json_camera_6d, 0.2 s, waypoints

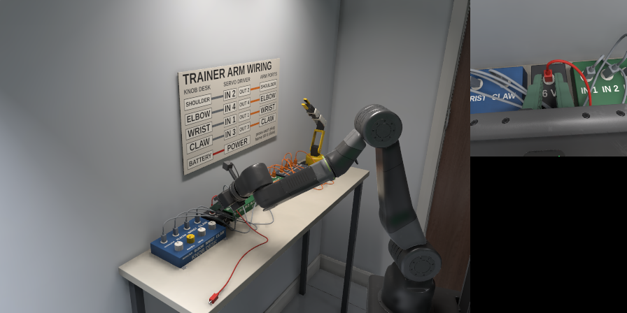R -64 171 1240, -58 48 66, 61 -28 74, 17. Base. Camera 1463, -1 -94 -34
{"arm": {"position": [-0.064, 0.171, 1.240], "rotation": [-0.543, -0.829, 0.134, 0.612, -0.281, 0.739], "gripper": 0.017}, "base": [0.000, 0.000, 0.000]}

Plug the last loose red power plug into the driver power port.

{"arm": {"position": [-0.051, 0.158, 1.219], "rotation": [-0.534, -0.825, 0.186, 0.636, -0.246, 0.732], "gripper": 0.017}, "base": [0.000, 0.000, 0.000]}
